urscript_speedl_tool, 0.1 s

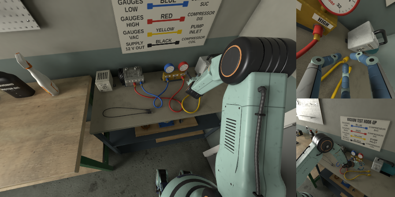R 344 587 578, 39 49 78, 89 -41 -19, 26, tips 0 -21 146, 18 10 146, -18 11 147. Base. Camera 667, 0 82 58, 100 0 0

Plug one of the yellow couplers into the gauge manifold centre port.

speedl(in_tool([-0.051, 0.048, 0.036, -0.35, -0.44, 0.23]), a=5)
rq_move(207)
set_thumb([0.000, 0.000, 0.000])
set_index([0.000, 0.000, 0.000])
set_middle([0.000, 0.000, 0.000])
set_base([0.000, 0.000, 0.00])
